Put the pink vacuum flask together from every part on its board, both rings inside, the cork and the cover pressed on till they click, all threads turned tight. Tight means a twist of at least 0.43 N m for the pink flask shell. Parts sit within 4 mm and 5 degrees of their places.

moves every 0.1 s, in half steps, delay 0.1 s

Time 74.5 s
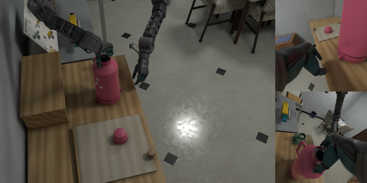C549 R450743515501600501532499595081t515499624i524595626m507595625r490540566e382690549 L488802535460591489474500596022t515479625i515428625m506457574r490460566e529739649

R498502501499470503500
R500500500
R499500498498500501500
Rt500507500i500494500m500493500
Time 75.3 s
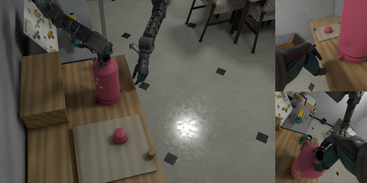C549 R450743515500600500520500598064t515506624i524585626m507585626r490540566e386688550 L488802536460591489474500596022t515479625i515428625m506457574r490460566e529739649

Rt501522498i499492499m500491498r500500498
Rt502537494i499485499m499485496r500500497
Rt503539492i499483498m499482496
Rt503540492i498480498m499480496r500500497
R500506500i498480498r500500497
R500510500500504500500t504539492m500479496
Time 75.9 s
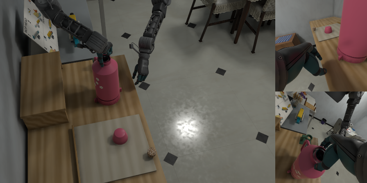C549 R450743515500600500520500598062t514508624i524585625m506585625r490541562e386688550 L488802535460591489474500596022t515479625i515428625m506457574r490460566e529739649

R500510500500524500500r500501497
R500510500500546500500
R498510501500572500500e412528492
R498510501500594500500r500501497e389534497
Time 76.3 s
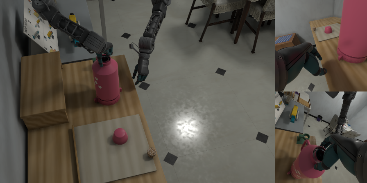C549 R450743515500600500536500593062t515508624i524585625m506585625r490541559e381690549 L488802535460591489474500596022t515479625i515428625m506457574r490460566e529739649

R498512501502602499500e384530504
R498512501502602499500
R498512501502602499500
R498512501500600500500
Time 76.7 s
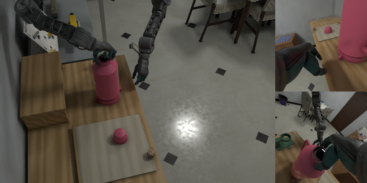C549 R450743514499600500592501539062t515508624i524585625m506585625r490542556e353696551 L488802535460591489474500596022t515479625i515428625m506457574r490460566e529739649

R497512502500594500500
R498512501501588497500e455510515
R498514501501586497500e472512512
R499514503500586500500e489514509
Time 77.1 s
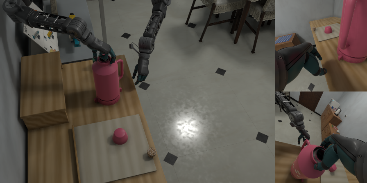C549 R450743514500600500596500473062t515508624i524585625m506584625r490542556e343697553 L488802535460591489474500596022t515479625i515428625m506457574r490460566e529739649

R499514503500588500500
R499514503500594500500
R499514503500600500500
R499514503500602500500
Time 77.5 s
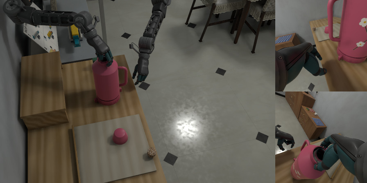C549 R450743515500600500559500419062t514507624i524584625m506584625r490542556e348701554 L488802535460591489474500596022t515479625i515428625m506457574r490460566e529739649

R499514503498596501500
R498512501498578501500e564516499
R498512501498556501500
R498512501498530501500t506541492i498482498m500481496r500501500
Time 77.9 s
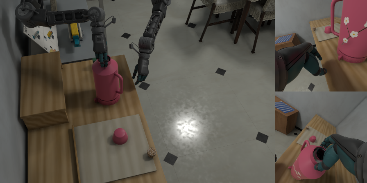C549 R450743515501600500500500400062t513507624i524584625m506584625r490542556e361704553 L488802535460591489474500596022t515479625i515428625m506457574r490460566e529739649

hold
R500512500501502502500
hold
hold
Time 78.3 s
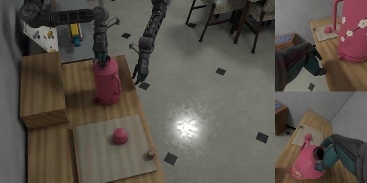C549 R450744515500600500492500400062t514507624i524584625m506584625r490543556e362705553 L488802535460591489474500596022t515479625i515428625m506457574r490460566e529739649

R498512501t504527497i499488499m500487498
Rt501506500i500497500m500497500
Rt500498500i500502500m500501500
Rt500497500i500504500m500504500
Rt500494500i500507500m500507500r500499501
Rt501491500i500511500m500512500r500498505
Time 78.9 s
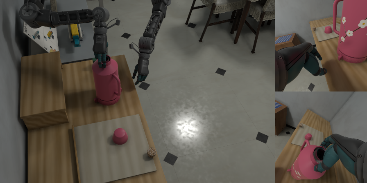C549 R450745515500600500492500400068t513503624i524587625m506587625r490543556e362705553 L488802535460591489474500596022t515479625i515428625m506457574r490460566e529739649

Rt501494500i500507500m500508500r500499505
Rt501499500m500504500r500499505
R500498500t501502500r500499505
R501494502m500499500r500499505
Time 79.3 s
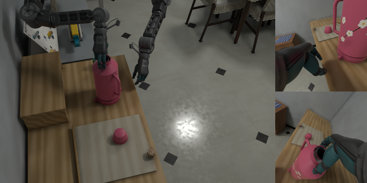C549 R450745515500600500492500400083t514497624i524595625m506596625r490541562e362705553 L488802535460591489474500596022t515479625i515428625m506457574r490460566e529739649

R501492502500494500500
R500494500500474500500
R499498498500452500500
R499500498500426500500e436482499
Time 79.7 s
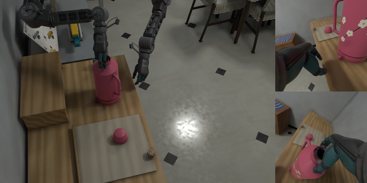C549 R450744515500600500505500400081t515498624i524595625m506595625r490541566e357704553 L488802535460591489474500596022t515479625i515428625m506457574r490460566e529739649

R500502500502408499500
R499500498502400499500
R500498500501402497500
R500498500499410498500e465460496
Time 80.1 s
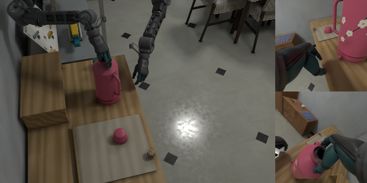C549 R450744515499600500566501425081t515498624i524595625m506595625r490541566e345700554 L488802535460591489474500596022t515479625i515428625m506457574r490460566e529739649

R500498500499416498500e482442485
R501498497502420499500e500448484
R500498496502422499500
R502498499502422499500
